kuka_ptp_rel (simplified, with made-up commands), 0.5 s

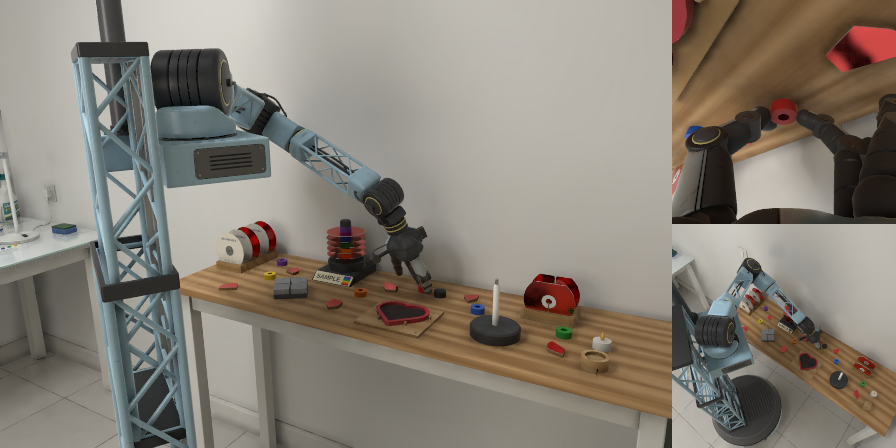R joints -62 98 -56 117 139 52 -152, 657 58 837, 41 -6 -91, 23 97 4, 30, tips 0 -28 175, 30 114 166, 0 25 178, -30 114 166. Torso joints 755. Camera -195 -1181 1403, 42 87 -25, 90 -44 -3

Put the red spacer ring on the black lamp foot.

PTP_REL {A1 5.27, A2 -3.14, A3 -5.91, A4 5.68, A5 -4.60, A6 6.72, A7 -3.37}
GRIP(15.0)
SET_index({index_x 0.0, index_y -11.0, index_z 6.7})
SET_ring({ring_x 0.0, ring_y -11.0, ring_z 6.7})
